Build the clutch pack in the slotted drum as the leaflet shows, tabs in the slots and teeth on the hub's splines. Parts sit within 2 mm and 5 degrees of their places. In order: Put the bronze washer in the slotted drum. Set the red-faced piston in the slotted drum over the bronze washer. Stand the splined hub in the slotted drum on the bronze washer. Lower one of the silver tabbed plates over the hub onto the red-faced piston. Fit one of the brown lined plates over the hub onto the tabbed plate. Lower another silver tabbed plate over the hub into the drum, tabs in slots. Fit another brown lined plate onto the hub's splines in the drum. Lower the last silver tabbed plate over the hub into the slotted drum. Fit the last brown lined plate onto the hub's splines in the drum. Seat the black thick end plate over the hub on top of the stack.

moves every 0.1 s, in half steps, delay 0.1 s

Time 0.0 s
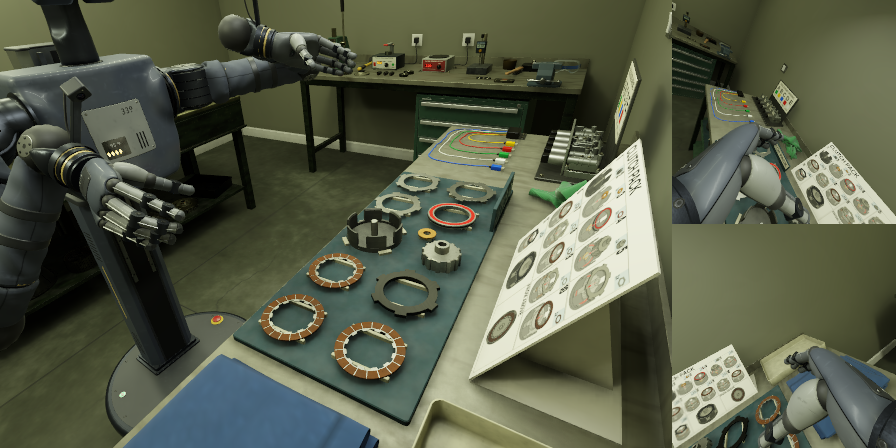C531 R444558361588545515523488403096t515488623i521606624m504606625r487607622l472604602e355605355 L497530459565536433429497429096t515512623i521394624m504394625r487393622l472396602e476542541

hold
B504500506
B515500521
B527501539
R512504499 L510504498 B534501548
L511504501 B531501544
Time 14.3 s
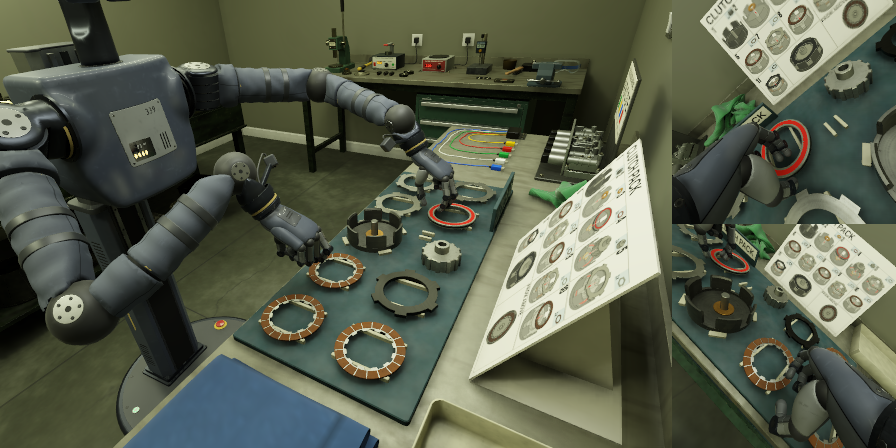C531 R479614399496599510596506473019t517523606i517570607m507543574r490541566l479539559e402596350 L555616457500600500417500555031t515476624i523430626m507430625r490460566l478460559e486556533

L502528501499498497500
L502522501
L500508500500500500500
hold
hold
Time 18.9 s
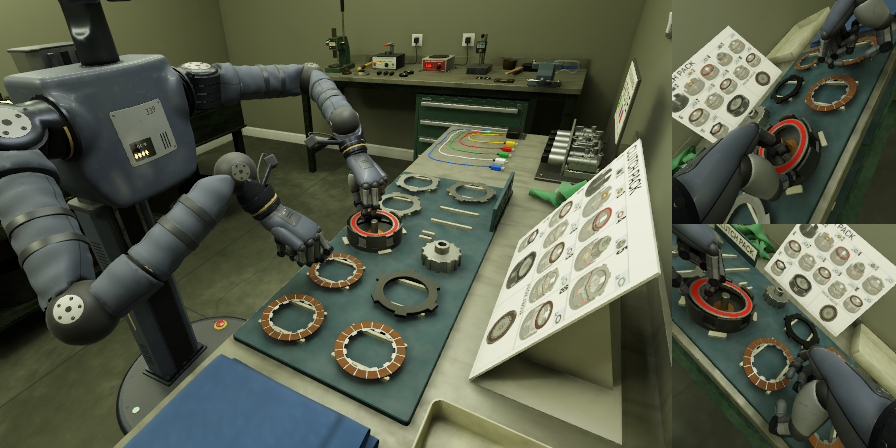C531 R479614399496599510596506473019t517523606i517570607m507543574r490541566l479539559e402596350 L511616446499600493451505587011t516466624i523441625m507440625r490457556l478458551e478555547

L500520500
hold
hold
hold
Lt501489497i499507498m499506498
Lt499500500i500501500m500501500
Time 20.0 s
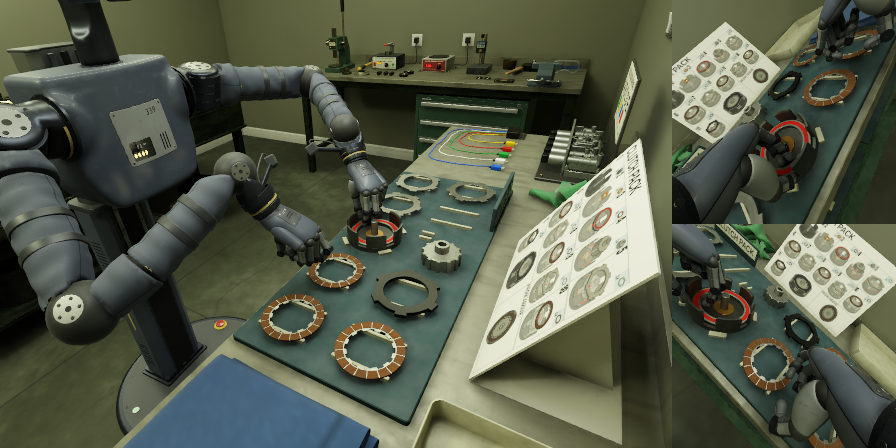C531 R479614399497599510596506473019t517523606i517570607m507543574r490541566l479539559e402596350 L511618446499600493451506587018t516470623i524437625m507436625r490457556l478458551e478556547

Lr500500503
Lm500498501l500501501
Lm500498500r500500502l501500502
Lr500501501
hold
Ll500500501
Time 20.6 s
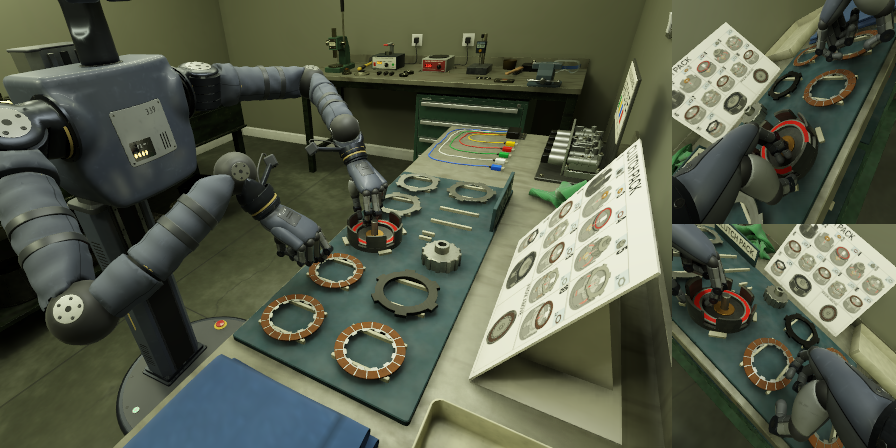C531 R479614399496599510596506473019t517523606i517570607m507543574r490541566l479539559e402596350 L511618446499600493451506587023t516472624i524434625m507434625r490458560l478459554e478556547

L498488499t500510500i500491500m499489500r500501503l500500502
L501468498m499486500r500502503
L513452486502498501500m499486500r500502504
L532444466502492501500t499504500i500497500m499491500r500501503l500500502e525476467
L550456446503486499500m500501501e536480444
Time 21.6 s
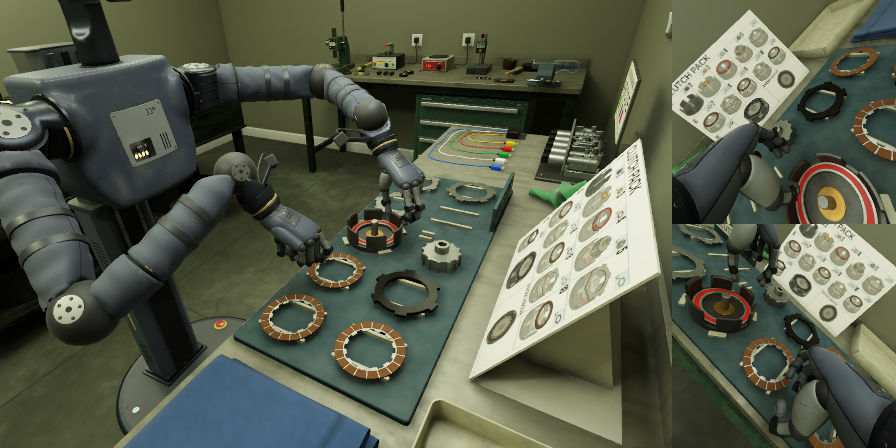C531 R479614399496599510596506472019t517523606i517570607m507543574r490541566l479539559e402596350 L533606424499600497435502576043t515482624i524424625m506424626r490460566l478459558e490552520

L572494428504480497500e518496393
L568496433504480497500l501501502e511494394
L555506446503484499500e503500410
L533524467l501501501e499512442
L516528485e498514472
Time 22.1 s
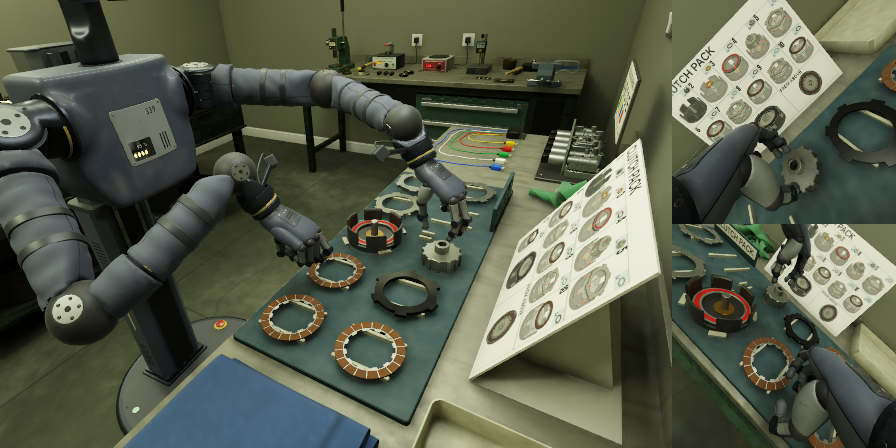C531 R478614399496599510596506473019t517523606i517570607m507543574r490541566l479539559e402596350 L549607409499600500425499566043t515482624i524424625m506424626r490460566l479460560e493553496

hold
L502502501
hold
hold
L500510500
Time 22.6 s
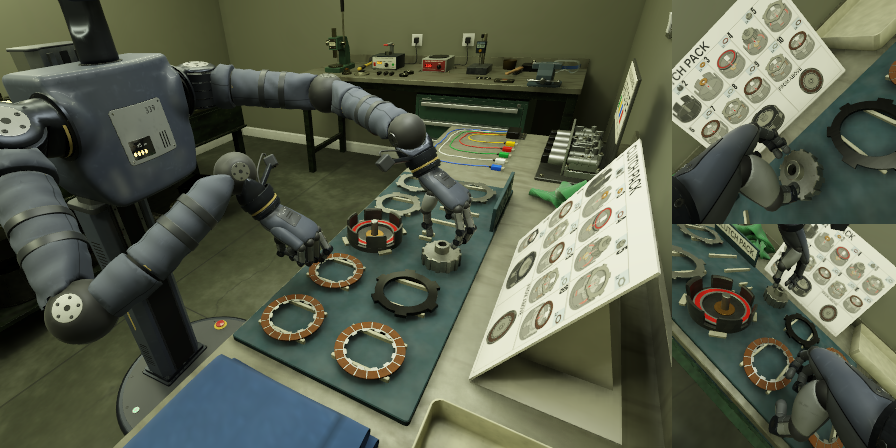C531 R478614399496599510596506473019t517523606i517570607m507543574r490541566l479539559e402596350 L549609408500600500425500566043t515482624i524424625m506424626r490460566l479461559e492554495

L502520501501498498500
L501526503
L500524500
L500514500
hold
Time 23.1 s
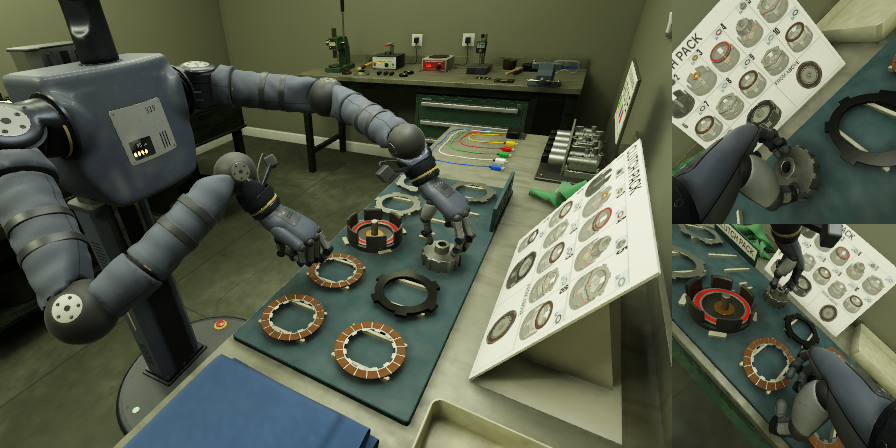C531 R479614399496599510596506473019t517523606i517570607m507543574r490541566l479539559e402596350 L550614408500600500424500566043t515482624i524424625m506424626r490460566l479461559e492556494

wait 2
L497498501502502501500t500496501i500505500m501506500
hold
Lt500496500i500505500m500506499
Lt500495500i500505500m500506500
Lt500495500i500505500m500506500
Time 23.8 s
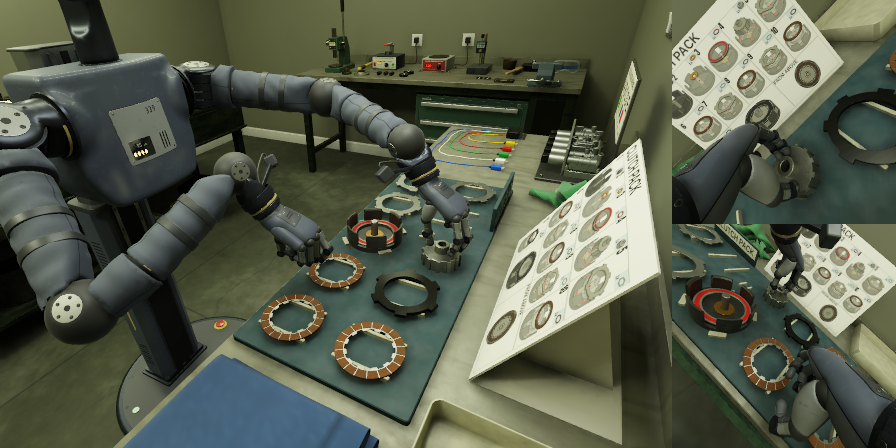C531 R479614399496599510596506473019t517523606i517570607m507543574r490541566l479539559e402596350 L549614409500600501425500566034t515478625i524430625m506430625r490460566l479461559e492556494

Lt500496500i500505500m500505500
Lt500495500i500506500m500501500
Lt500498500i500501500
Lt501488497i499506498m500507497r500499499l500500499
Lt502478493i498510496m499512495r500500497l500500497
Lt502477492i498512496m499513495l501500497
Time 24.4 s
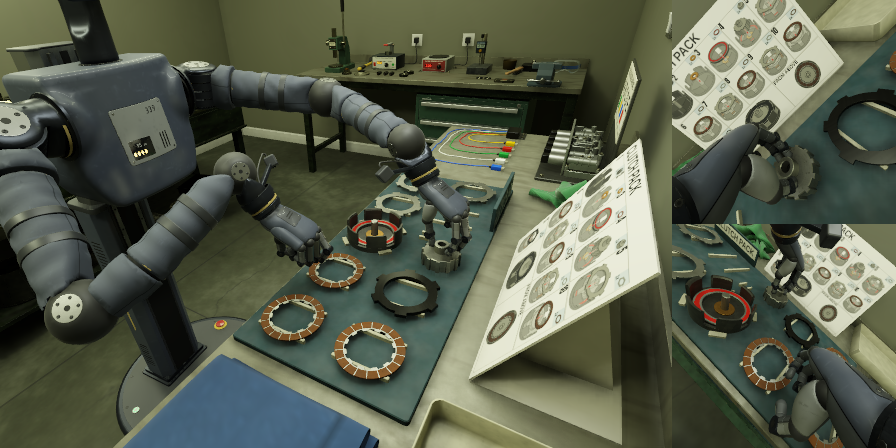C531 R478614399496599510596506473019t517523606i517570607m507543574r490541566l479539559e402596350 L549614408500600501425500566025t515474625i524434626m507434626r490460566l479461559e492556494

Lt502477492i498512496r500500497
Lr500500497l501499498
Ll500500498
L500492500i499512497r500500497l500500498
L500486500r500500497l500500498
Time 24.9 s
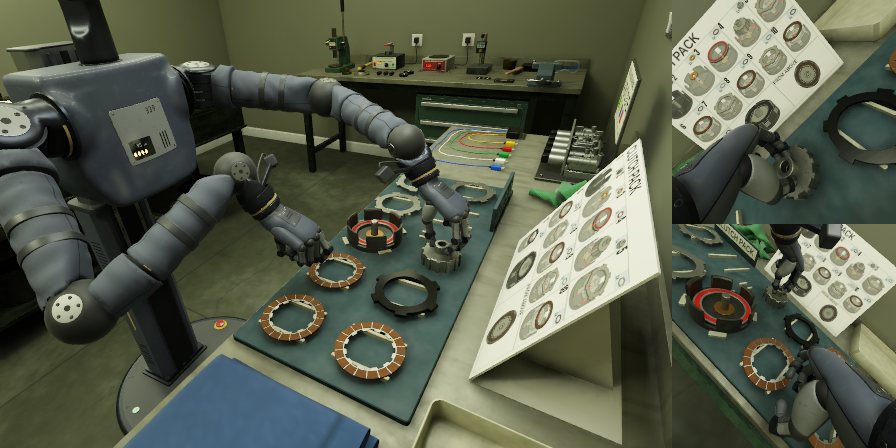C531 R479614399496599510596506473019t517523606i517570607m507543574r490541566l479539559e402596350 L549614409500600501425499566022t515472624i524435625m506435625r490460561l479460555e492556494

L500476500t502476492i498513496m500513495l500499498
L500466500498500499500t502473490i498514495m500514494r500499498l500499498
L498462499t503470488i497516494m500516493r500499498l500499498
L496466498t503468487
L498472499r500499499l500499499
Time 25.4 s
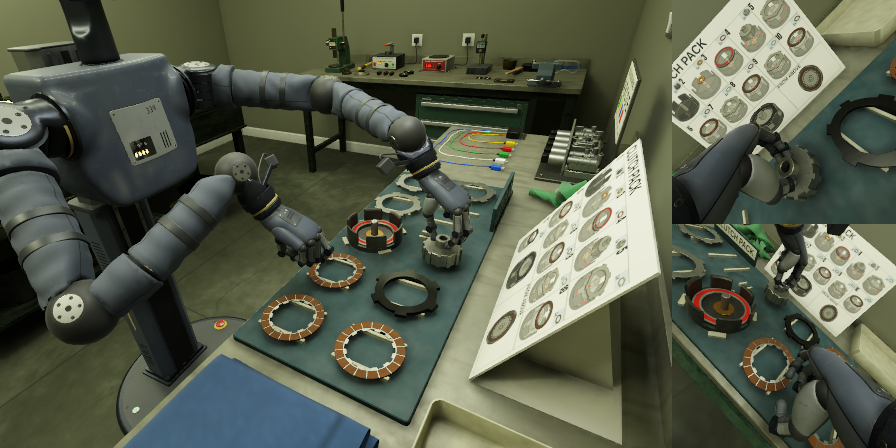C531 R479614399496599510596506473019t517523606i517570607m507543574r490541566l479539559e402596350 L549609409500600501425500566022t515472624i524436625m507435626r490460557l478459552e492554495

hold
hold
Lm499517493r499498499
L497490501
hold
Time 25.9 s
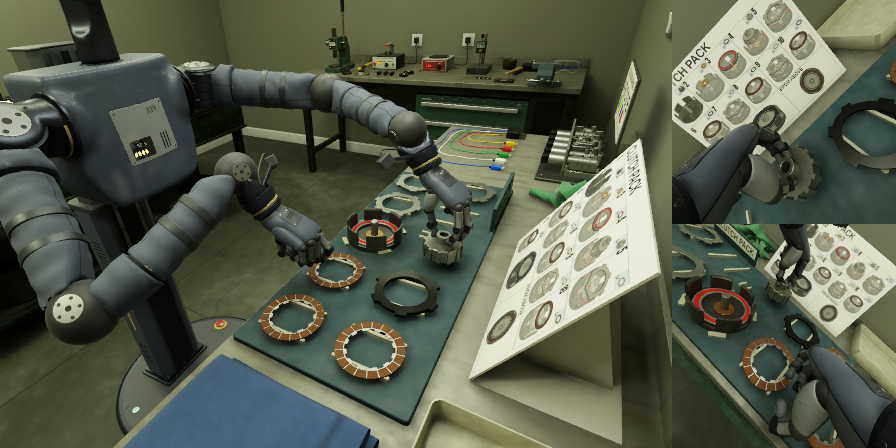C531 R479614399496599510596506473019t517523606i517570607m507543574r490541566l479539559e402596350 L550608408500600501425500566022t515472624i524436625m506435626r490458556l478458551e492553495

L496488500
L496488500
L496488500
hold
hold
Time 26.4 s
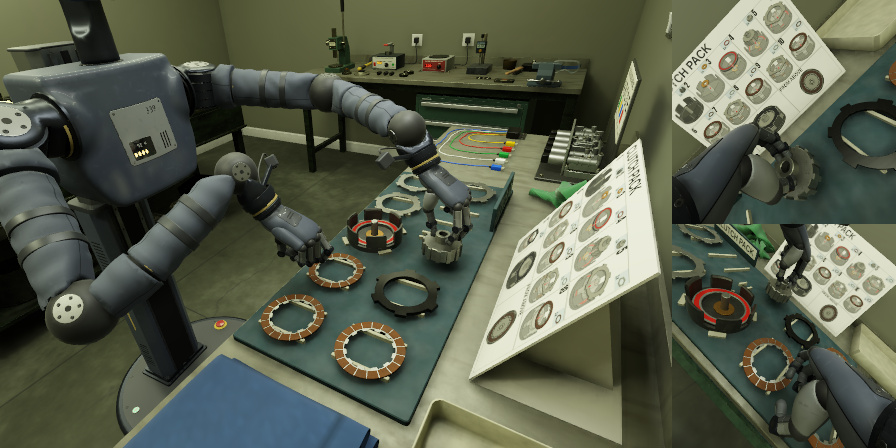C531 R479614399496599510596506473019t517523606i517570607m507543574r490541566l479539559e402596350 L549607408500600500425500566022t515472624i524436625m506435626r490457556l478458551e492553495

hold
L490484506500498500500
L482476514500494500500
L472468522500490500500e502478532
Re502504501 L465462527501488498500e502476541
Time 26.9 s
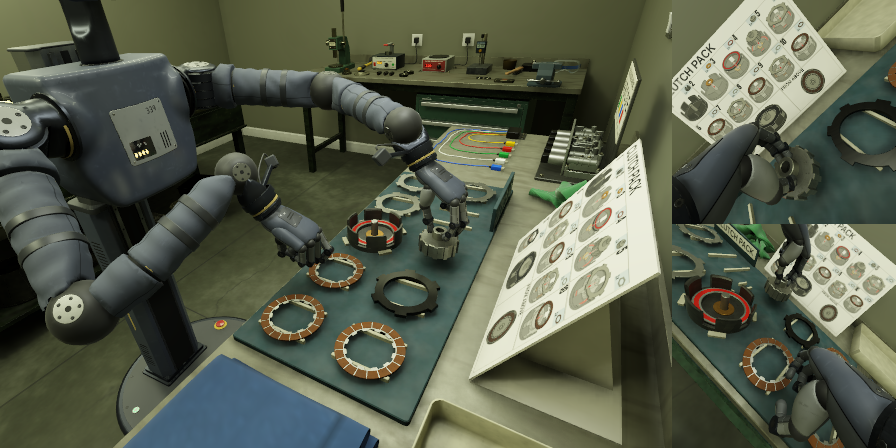C531 R479614399496599510596506473019t517523606i517570607m507543574r490541566l479539559e402595350 L546605411500600501422500563022t515472624i524436625m506435626r490457556l478458551e493551499

L458462533501488498500e502478543
L454466536500486500500e498478550
L451470537500484500500
L448478539500482500500
L447486541501484498500
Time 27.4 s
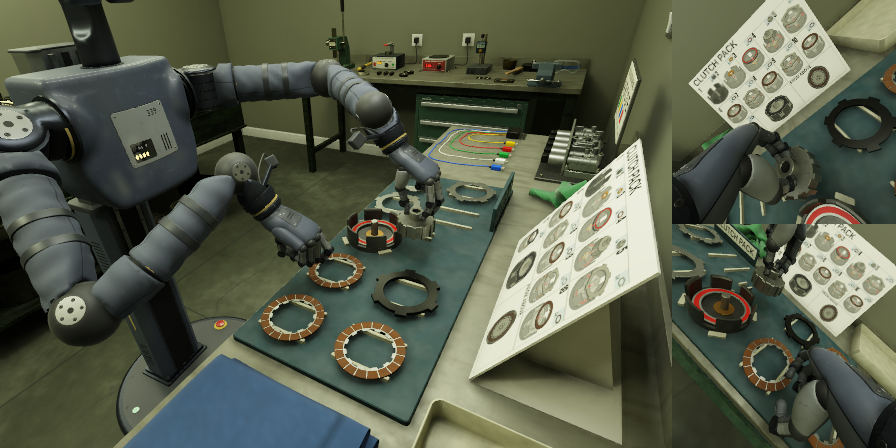C531 R479614399496599510596506473019t517523606i517570607m507543574r490541566l479539559e402596350 L534598421501600500414501551022t515472624i524436625m506435626r490457556l478458551e492547512

L449490542501484498500
L450494540500484500500
L448494539500486500500
L451494537502486501500e493492528
L458492533502488501500e494490522
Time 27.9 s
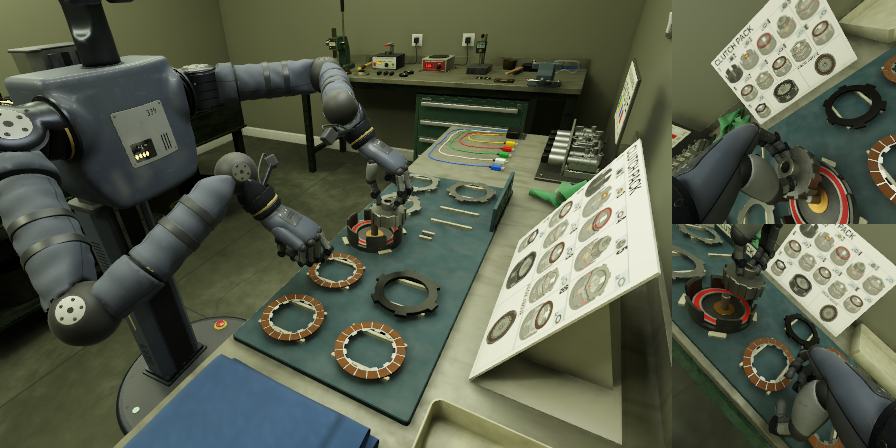C531 R479614399496599510596506473019t517523606i517570607m507543574r490541566l479539559e402596350 L521598431502600501408501538022t515472624i524436625m506435626r490457556l478458551e490547522

L468492525501492498500e496496518
L479496516501494498500e497500512
L490496506e499496502
L496494500
hold
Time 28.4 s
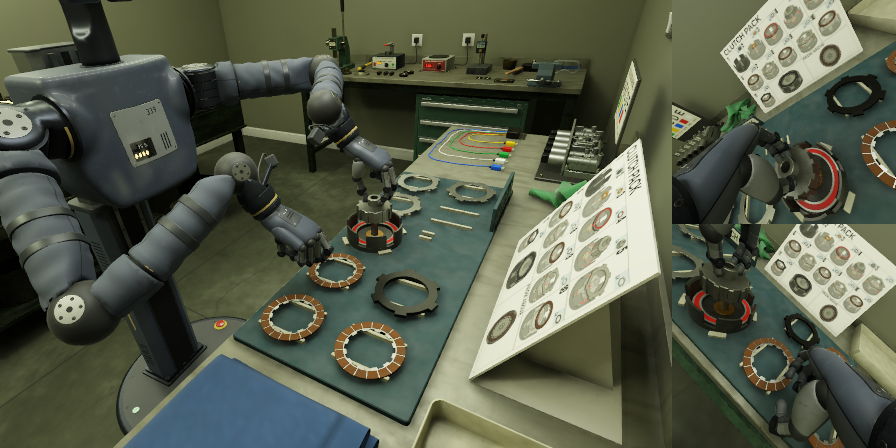C531 R479614399496599510596506473019t517523606i517570607m507543574r490541566l479539559e402596350 L517599435503600501406502534022t515472624i524436625m506435626r490457556l478458551e489546525

hold
hold
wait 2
L498494499
hold
hold
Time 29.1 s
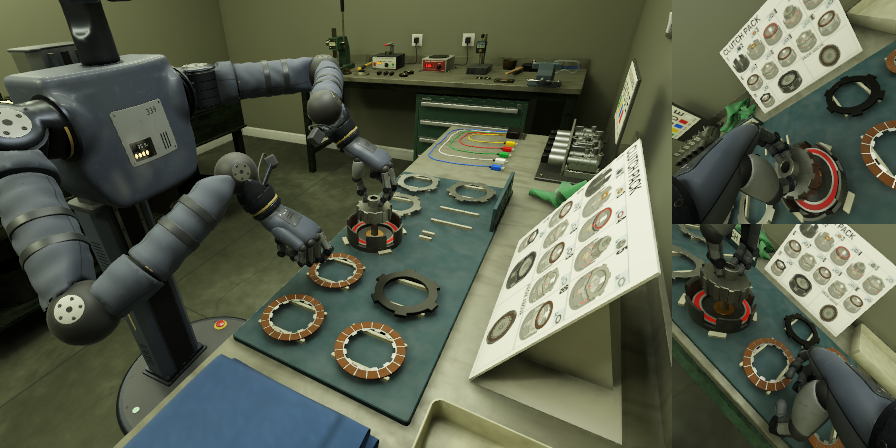C531 R479614399496599510596506473019t517523606i517570607m507543574r490541566l479539559e402596350 L517599435503600501406502534022t515472624i524436625m506435626r490457556l478458551e489546524

hold
L497500501
L497510501
L498518499t504469488m499517492
L500518500
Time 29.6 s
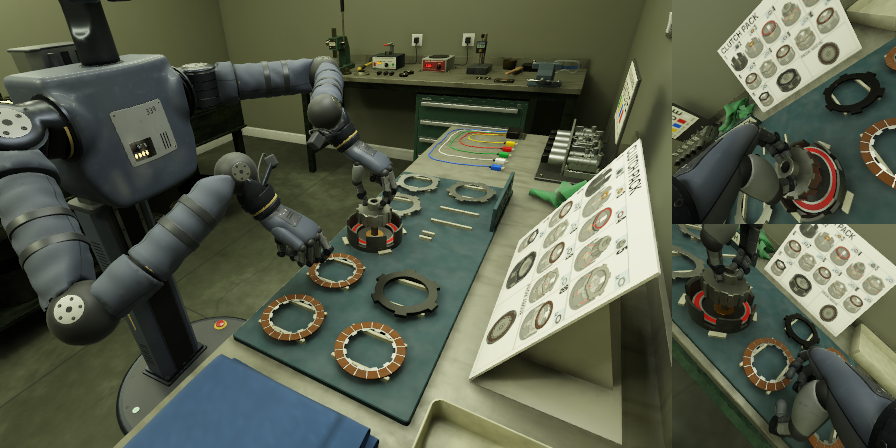C531 R479614399496599510596506473019t517523606i517570607m507543574r490541566l479539559e402596350 L517602435503600501406502534022t515472624i524436625m506435626r490457556l478458551e489548524

L497524501
L497528501
L498526499
L498518499
L497506501
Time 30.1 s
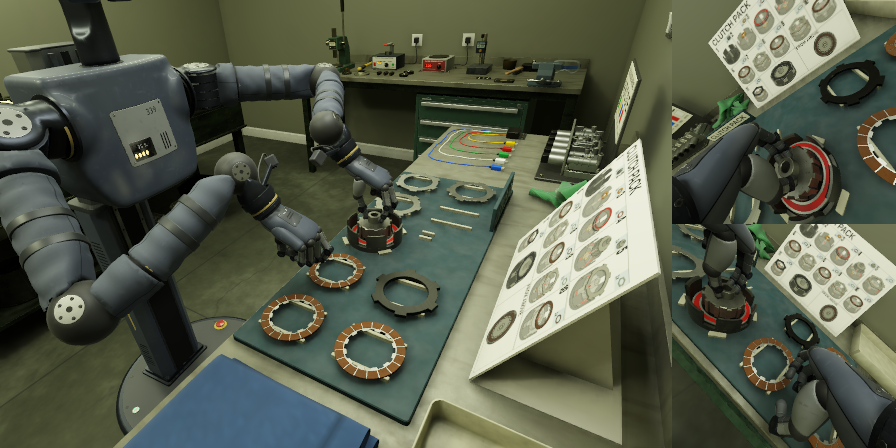C531 R479614399496599510596506473019t517523606i517570607m507543574r490541566l479539559e402596350 L517611435503600502406502534022t515472624i524436625m506436626r490457556l478458551e489552524

hold
hold
hold
Lt503471489i498515495m500516492
L498494499500502500500t502474491i498513496m500514493
Lt502477492i498511496m500513494
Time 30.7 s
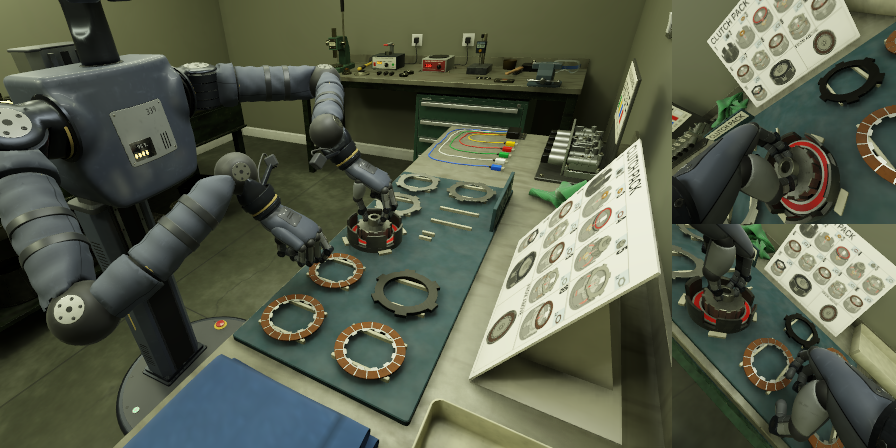C531 R479614399496599510596506473019t517523606i517570607m507543574r490541566l479539559e402596350 L517611435503600501406502535022t515472624i524436625m507436626r490457556l478458551e489552524

L498494499500504500500t501478493i498510497m499512494
Lt501480494m499512495
Lt501481494i498509497m499511495
hold
L497494501t501482494m500510495
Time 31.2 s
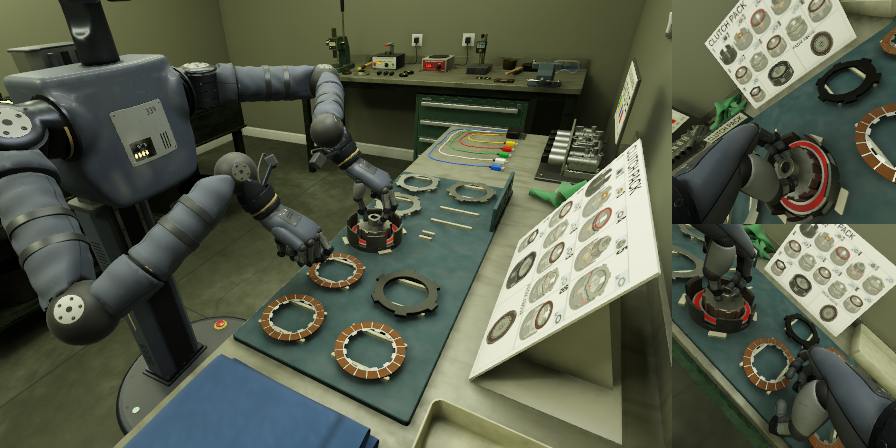C531 R479614399496599510596506473019t517523606i517570607m507543574r490541566l479539559e402596350 L517611435502600501407502536022t515473624i524435625m506436626r490457556l478458551e489552524

L497500501t501486496i499507498m500508496
Lt500495499i500502499m500503499
Lt500501500i500499500m500499500
Lt500502500i500498500m500498500
Lt500503500i500497500m500497500
Lt500504500i500496500m500496500
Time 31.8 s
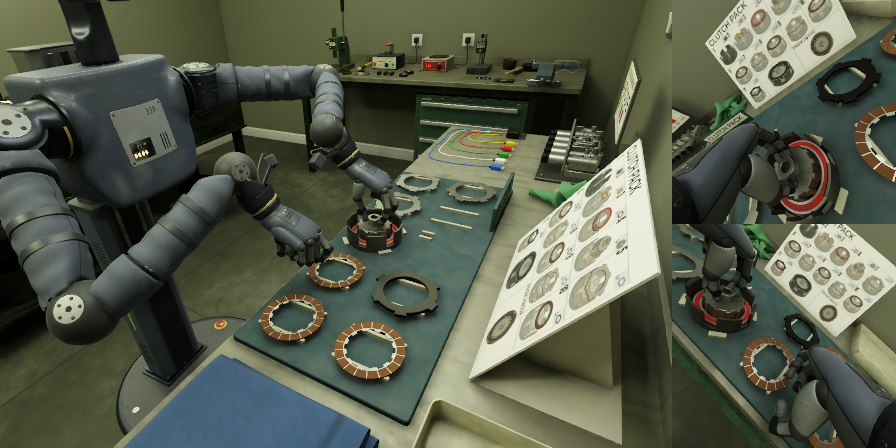C531 R479614399496599510596506473019t517523606i517570607m507543574r490541566l479539559e402596350 L517611435503600501407502536027t515475624i524433625m506433626r490457556l478458551e489552524

Lt500505500i500494500m500494500r500500503l501502502
Lt500503500i500496500r500501504l500501502
Lm500498500r500502507l501502505
Lr500501504l500501504
Lr500499504
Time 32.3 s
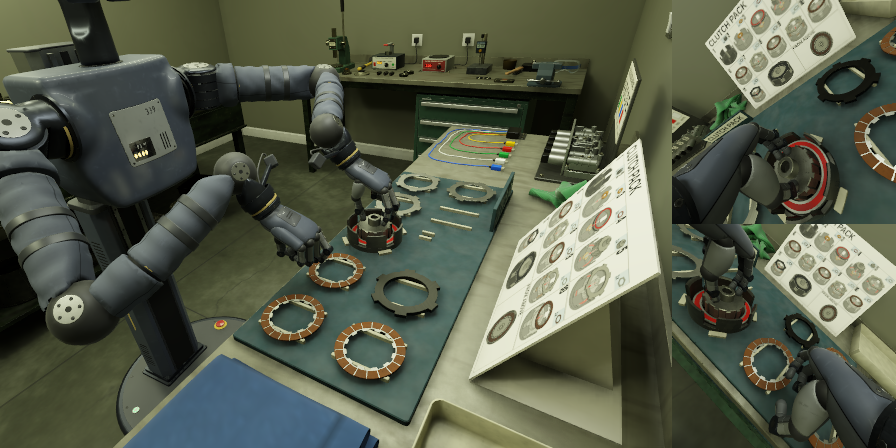C531 R479614399496599510596506473019t517523606i517570607m507543574r490541566l479539559e402596350 L516611435503600501407502536037t515479624i524428625m506427626r490459561l478460555e489552524

Lr500500502l500500502
Lr500500502
Ll501500502
Lr500501501
L500498500t500499500r500501501
Ll500500501
L502498501r500500501
hold
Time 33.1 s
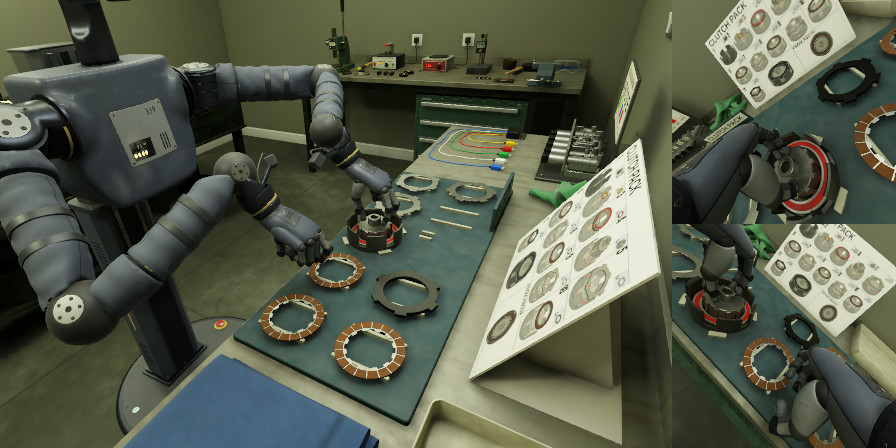C531 R479614399497599510596506473019t517523606i517570607m507543574r490541566l479539559e402596350 L517611435503600501407502536036t515479624i524428625m506428626r490460566l478461559e489552524

hold
hold
L500478500e501486498
L500458500e501474503
L500450500
L498456499
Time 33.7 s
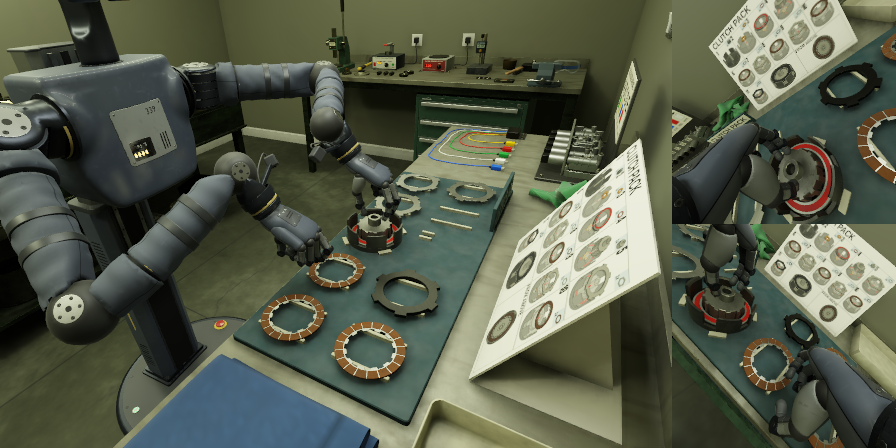C531 R479614399497599510596506473019t517523606i517570607m507543574r490541566l479539559e402596350 L517605435503600501407502536036t515478624i524428625m506428626r490459566l478461559e489548525

L500472500
L500490500
hold
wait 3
L500502500
hold
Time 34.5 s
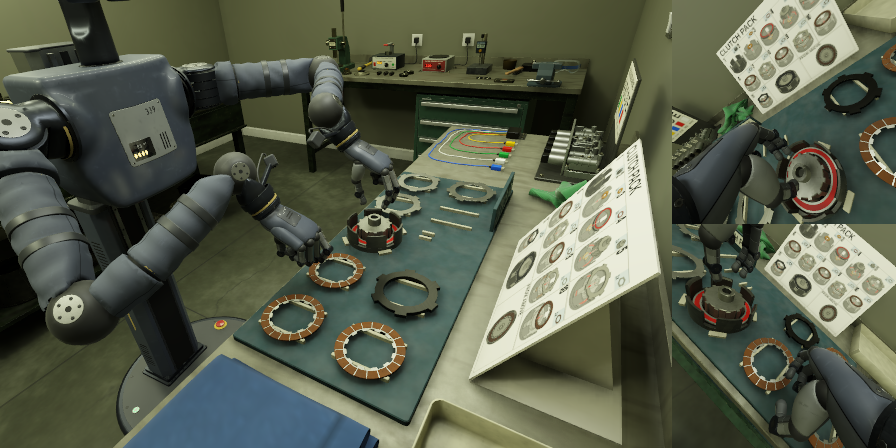C531 R479614399497599510596506473019t517523606i517570607m507543574r490541566l479539559e402596350 L517600435503600501407502536036t515478624i524428625m506428626r490459566l478461559e489547525

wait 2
Lt500501500i499498500m500501499
Lt500508501i498490502m499509495
Lt500520502i496481502m499525477
Lt500527500i493474499m500525462
Lt500525498i494477497m501516461
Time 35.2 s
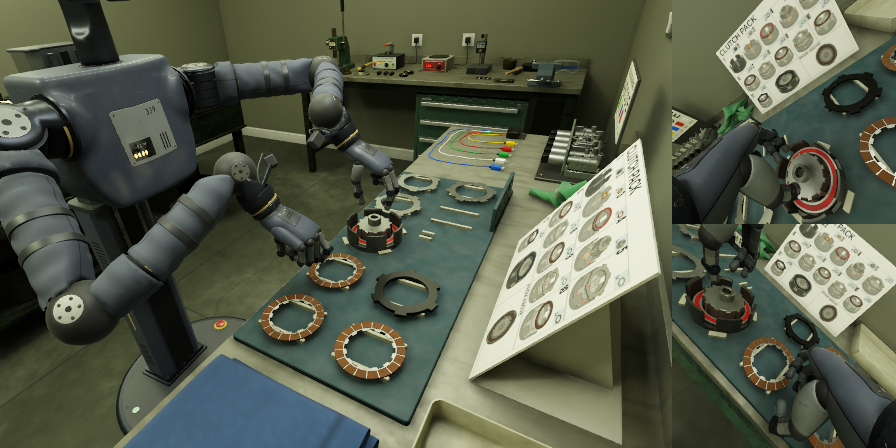C531 R479614399496599510596506473019t517523606i517570607m507543574r490541566l479539559e402596350 L517601435503600501407502536043t515487626i522417627m505439618r490459566l478461559e489547525

Lt500516497i495486497m501506475
hold
Lm500501494
Lm500500495
hold
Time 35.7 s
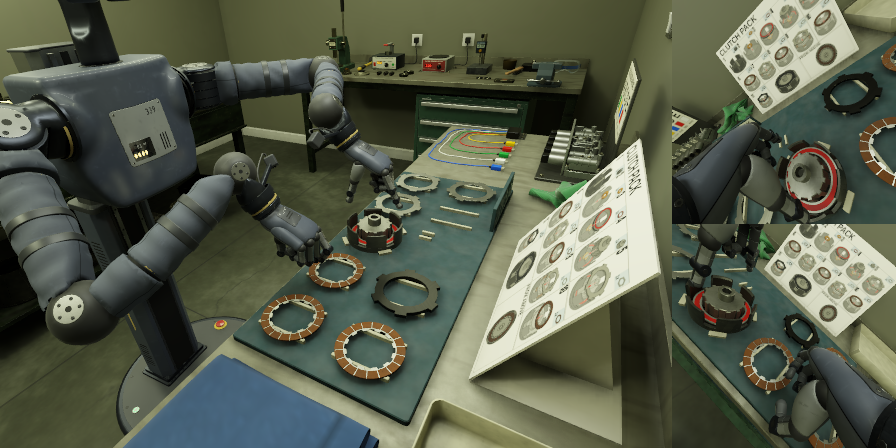C531 R479614399496599510596506473019t517523606i517570607m507543574r490541566l479539559e402596350 L517601435503600501407502536071t515512623i515396624m506457577r490459566l478461559e489547525

L500498500t500489502i500506501
L500492500t500484501i500512501
L500488504t500485499i500511501
L502488514501502503500t500489494i500506499
L503492526501504503500t501489487i500507490
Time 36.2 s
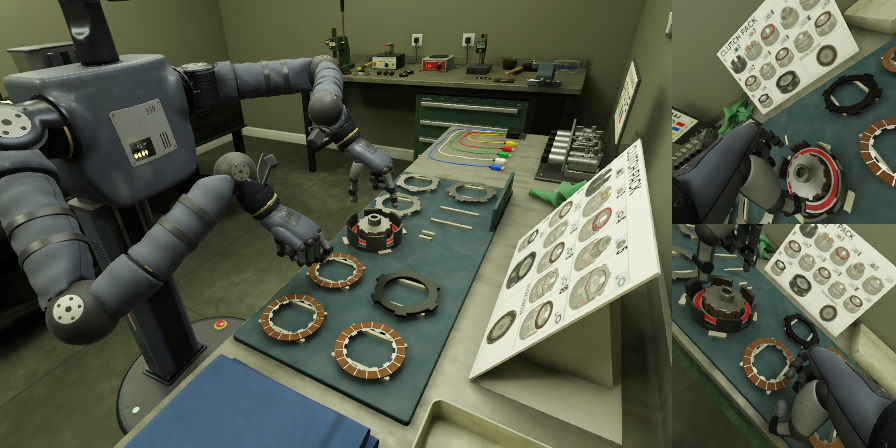C531 R479614399496599510596506473019t517523606i517570607m507543574r490541566l479539559e402596350 L517599436502600502407501537049t515496623i515409626m506457574r490459566l478461559e489546526

R500500500 L507504537498506504500t501490484i500509486
L508514544497506505500t501490488i501511483
L508518548497506505500t500495494i501510490
L508520548500506504500t500497498i501506495
L508520548500506504500t500496499
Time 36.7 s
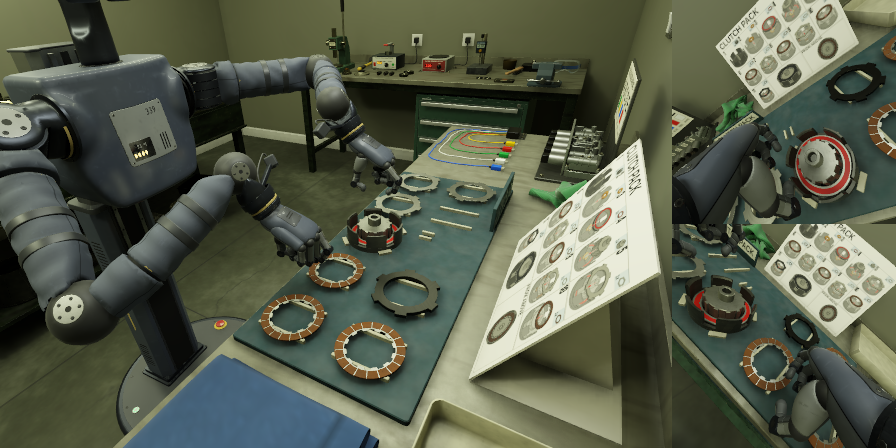C531 R479614399496599510596506473019t517523606i517570607m507543574r490541566l479539559e402596350 L519602447498600500409498541027t516482607i516424608m506457574r490459566l478461559e484548538

L509518546499508506500t500498499i500501499
L509518546497508505500t500496499i500504499m500500499r500500499l501500499e475496543
L508520548497506505500t500498500i500502500m500500501r500501500l501500500
L508520548499508506500i500503500m500500499r500500499
L509520546499508506500t500502501i500500501m500500501r500500501
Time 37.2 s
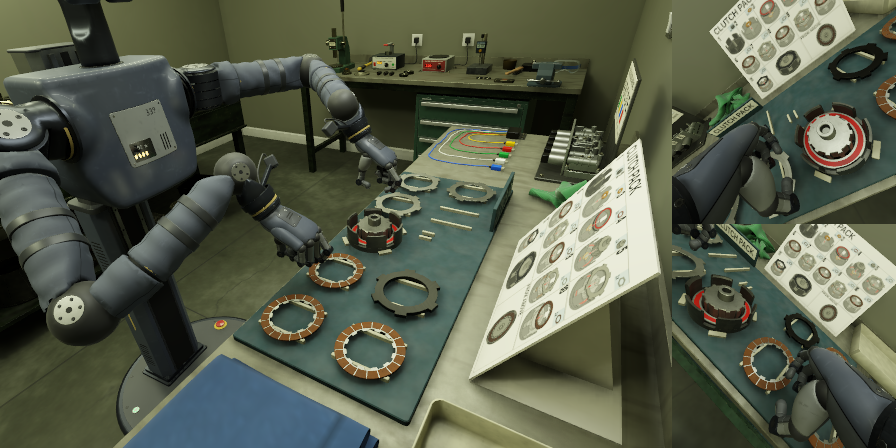C531 R479614399496599510596506473019t517523606i517570607m507543574r490541566l479539559e402596350 L521607459493600499412494548021t516478606i517428607m506457574r490460566l479461559e477548549

L509520546500506504500t500501500
L507522546498506504500
L507524546498506504500t500499500
L508524544499506506500
L508524539499508506500
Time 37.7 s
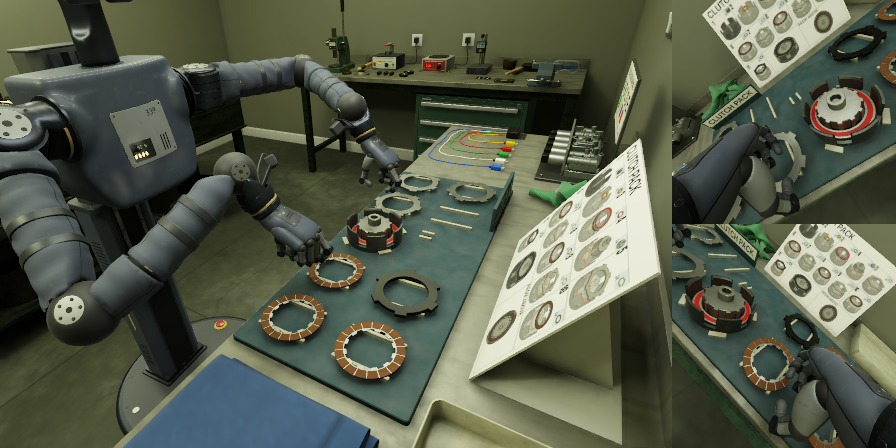C531 R479614399497599510596506473019t517523606i517570607m507543574r490541566l479539559e402596350 L523613472489599499416491553021t516479606i517428608m506457575r490460566l479461559e471550557

L506524534498506504500
L502524523499504502500
L500524513
L502522505
L502516501
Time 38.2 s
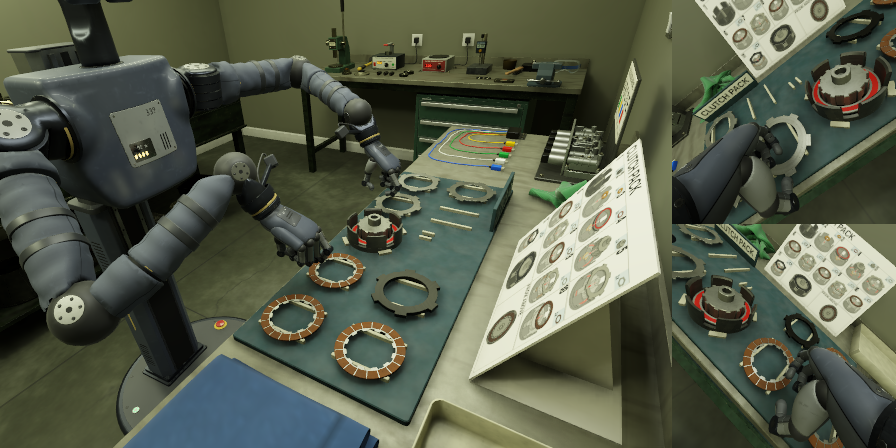C531 R479614399497599510596506473019t517523606i517570607m507543574r490541566l479539559e402596350 L524620479486599499418489557021t516478607i517428608m506457575r490460566l479461559e468551559

hold
hold
hold
L499512502
L501522503
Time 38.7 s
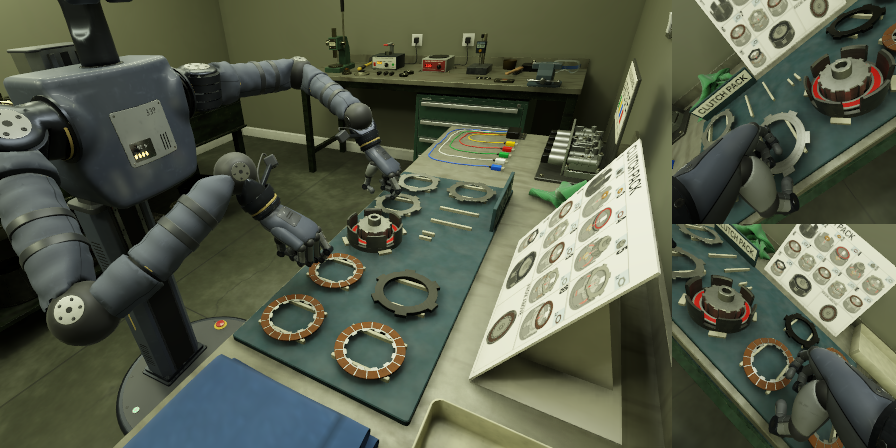C531 R479614399496599510596506473019t517523606i517570607m507543574r490541566l479539559e402596350 L524621479486599499418489557021t516478607i517428608m506457575r490460566l479461559e469551559

L501518503
hold
hold
hold
L500500500502498501500t501492500i501509500
L500502500t501488500i501512500
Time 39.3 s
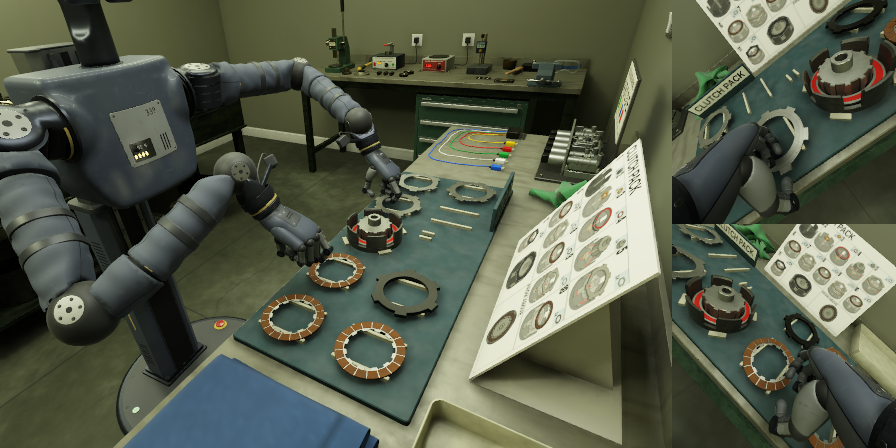C531 R479614399497599510596506473019t517523606i517570607m507543574r490541566l479539559e402596350 L524624479486599499418489556021t516478607i517429608m506457575r490460566l479461559e469552558

Li501511500
Lt501493500
Lt500502498i501504497m500500499r500500499
Lt500496495i502511493m500500497r500500497l500500498
Lt501489492i503516489
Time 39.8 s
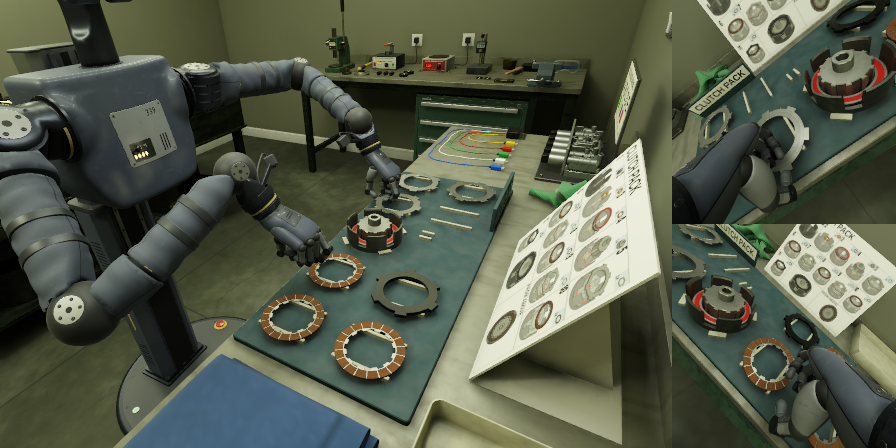C531 R478614399497599510596506473019t517523606i517570607m507543574r490541566l479539559e402596350 L524624479486599500418488556008t517471607i518438608m506457574r490460566l479461559e469552558

Lt502486493i503514492m500500497r500500497l500500497
Lt502483492i503516492m500500497r500500497
Lm500500497r500500497l501499498
Lm500500497r500500497l501499498
Lt502484491i502516492m500500497r500500497l501499498
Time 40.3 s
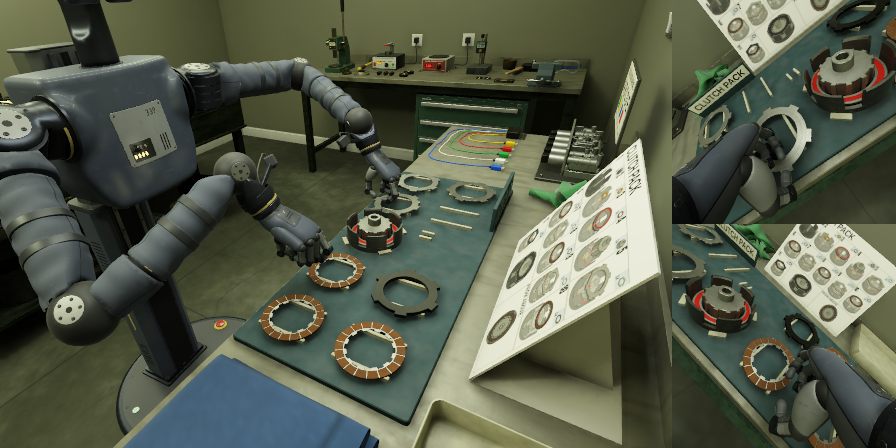C531 R478614399497599510596506473019t517523606i517570607m507543574r490541566l479539559e402596350 L524624479485599500418488556007t517470607i520440607m506457569r490460561l479460556e469552558

Lt502485491i502514493m500500497l500500498
L500500500t502486491i502513494m500500497r500499497l500500498
L500494500495500496500t502487491i502511495m500500497l500500498
L500486500492500494500t502488492i502510496m500499498
L499478502489498490500t502490492m500499498r500499498l500499499
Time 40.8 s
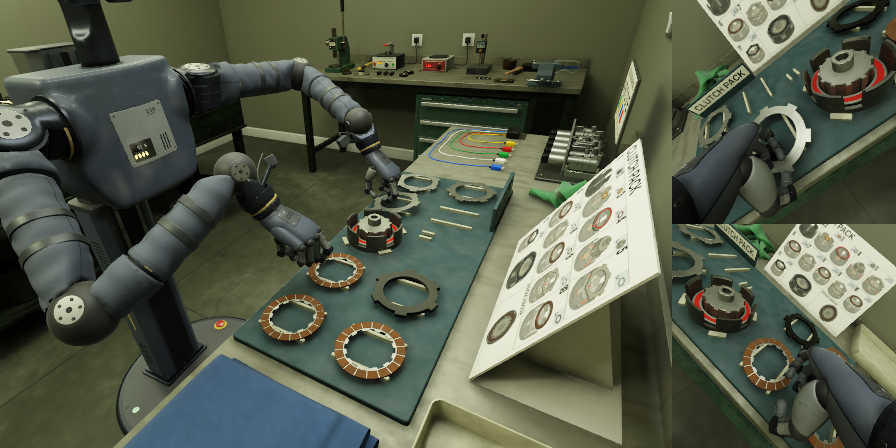C531 R479614399496599510596506473019t517523606i517570607m507543574r490541566l479539559e402596350 L524624479487599498418491556007t517470608i519440608m506457564r490459558l479460552e468552559

L498472499486498489500t502491493i502511494m500499499l500499499
L498474499486500489500t501493495i501511494m500499499r500499499
L500482500491500491500t501494496i501511494r499498499
L500490500495498496500i501510494
Lt501494496
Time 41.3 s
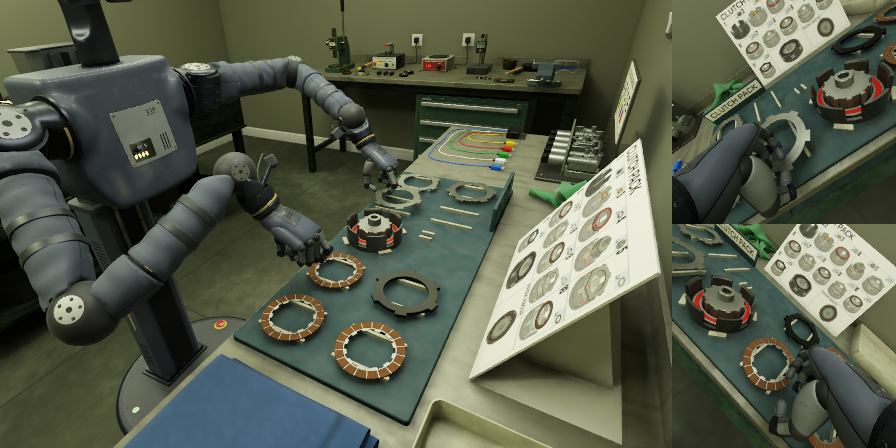C531 R479614399496599510596506473019t517523606i517570607m507543574r490541566l479539559e402596350 L524618479495599488417503556008t518469607i518438609m506455563r490457556l478459551e464551563

hold
hold
L498484495500506500500
L495466487500512500500
L489454472502520501500
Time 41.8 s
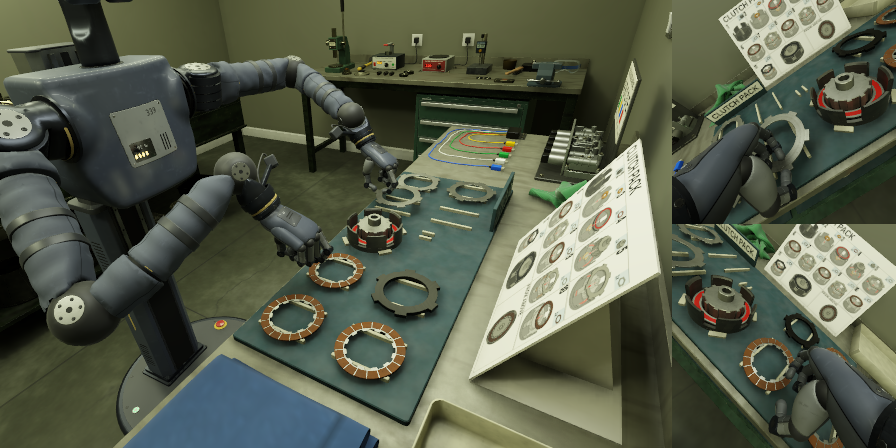C531 R479614399496599510596506473019t517523606i517570607m507543574r490541566l479539559e402596350 L524616478495599488418503558008t518469607i518438609m506455563r490457556l478458551e464550563

L483452456503526504500i502511494e522486482
L477464442505528504500
L472482433505530504500t500493496
L468494424505532504500
L469496421505532504500
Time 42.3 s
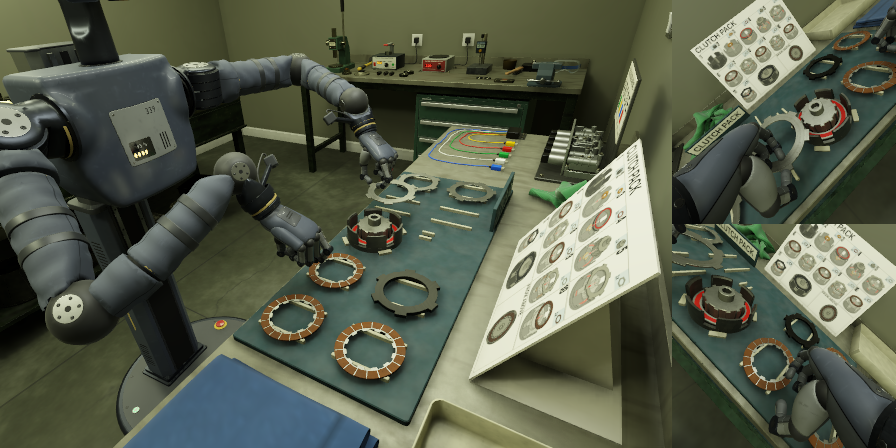C531 R479614399496599510596506473019t517523606i517570607m507543574r490541566l479539559e402596350 L519608466490599493433499574008t518469607i518438609m506455563r490457556l478458551e470549558

L469496425505530504500
L472498433503526504500
L480506455501518503500e524500463
L489514477500508500500e514498480
Re501504498
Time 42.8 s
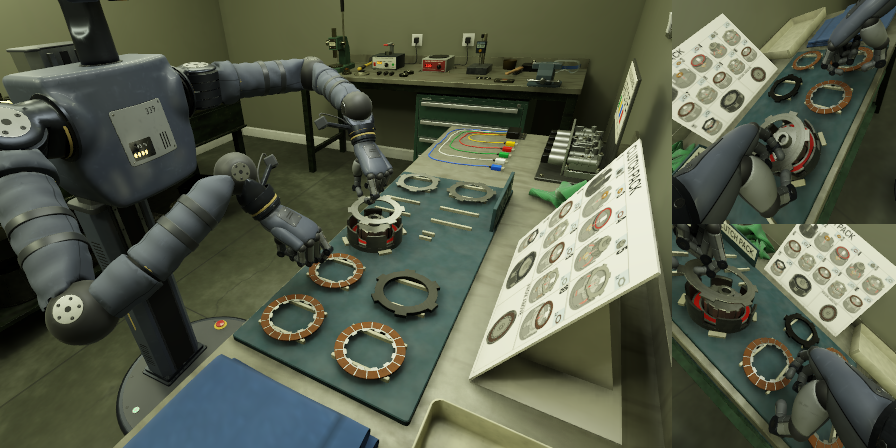C531 R479614399496599510596506472019t517523606i517570607m507543574r490541566l479539559e402596350 L511608448485599500455493589008t518469607i518438609m506455563r490457556l478458551e481549544

L498502499e499502502
L500496500
hold
hold
hold
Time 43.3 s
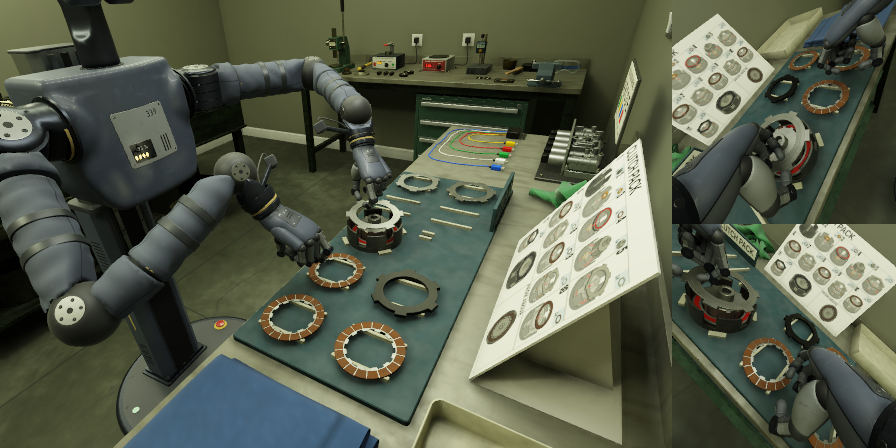C531 R479614399497599510596506473019t517523606i517571607m507543574r490541566l479539559e402597350 L511609447485599500455494589008t518469607i518438609m506455563r490457556l478458551e481549544

L500512500504502502500t500494496i502512493
L501524498506502505500
L501518498
hold
hold
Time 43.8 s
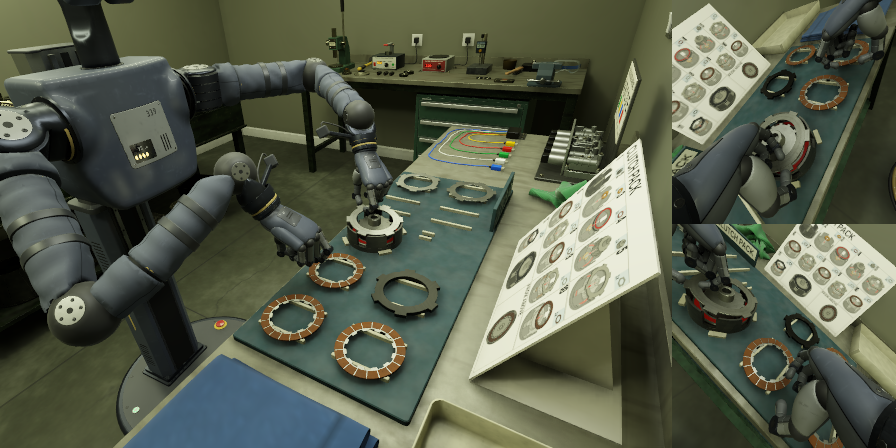C531 R479614399496599510596506473019t517523606i517571607m507543574r490541566l479539559e402597350 L511613447483598503456490589008t518469607i518438609m506455563r490457556l478458551e482550542

hold
hold
Lt500497499i501506497
L498500499t500500501i500501500
Lt500502500i500498500
